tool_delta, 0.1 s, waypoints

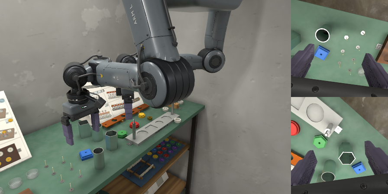R -77 349 753, 0 100 0, 15 0 -99, 94. L -214 350 570, 0 100 0, -61 0 -79, 94. Base. Camera 521, 0 35 94, 100 0 0

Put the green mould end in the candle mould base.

R501501501501499500500 L501500500502499500500 B561490477
